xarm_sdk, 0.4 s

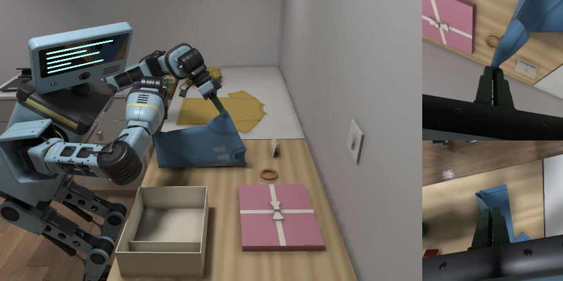R 418 -37 969, -10 29 -95, -1 96 30, 4. L 666 -38 1044, 51 -20 -83, 0 97 -24, 4. Base. Camera 694 -1177 1581, -6 87 -50, 100 4 -4
right.set_servo_cartesian([418.0, -37.0, 968.8, 162.7, -5.1, -177.7])
right.set_gripper_position(30)
left.set_servo_cartesian([666.0, -38.1, 1044.3, -164.2, 29.9, -171.9])
left.set_gripper_position(31)
base.move(0.0, 0.0, 0.0)

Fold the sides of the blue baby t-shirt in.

right.set_servo_cartesian([417.4, -66.7, 938.9, 166.2, -3.9, -178.5])
right.set_gripper_position(34)
left.set_servo_cartesian([665.5, -68.6, 1014.1, -162.8, 29.7, -171.7])
left.set_gripper_position(30)
base.move(0.0, 0.1, 0.0)
